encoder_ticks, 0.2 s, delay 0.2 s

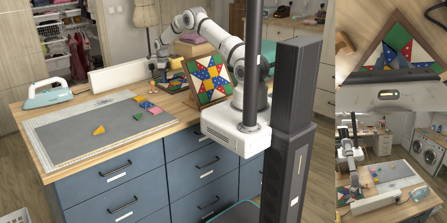R joints 0 60 65 0 55 -45, 751 -3 23, 0 0 -100, 71 -71 0, 35. Torso joints 593. Base. Camera -754 918 683, 76 -47 -45, -55 -83 -8
2052,2727,2786,2050,2679,1532,35,593,0,0,2048

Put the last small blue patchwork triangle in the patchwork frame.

2048,2731,2779,2050,2682,1536,50,593,0,0,2048
